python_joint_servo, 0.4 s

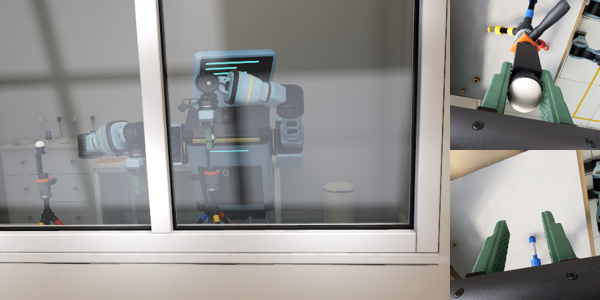R joints 131 62 -80 120 -78 103 -24, 433 -288 217, 0 -1 -100, -99 10 0, 38. L joints 156 5 -90 72 122 -103 -20, 476 -22 379, 0 0 -100, -100 1 0, 31. Torso joints 326. Base. Camera 2051 221 643, -98 -12 -17, -11 99 -4
right.servo_j([2.289, 1.074, -1.404, 2.095, -1.359, 1.802, -0.415])
right.gripper.move(0.038)
left.servo_j([2.730, 0.081, -1.571, 1.255, 2.126, -1.793, -0.348])
left.gripper.move(0.031)
torso.move(0.326)
base.move(0.000, 0.000, 0.000)

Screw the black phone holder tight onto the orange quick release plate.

left.servo_j([2.727, 0.084, -1.570, 1.264, 2.122, -1.788, -0.352])
left.gripper.move(0.046)
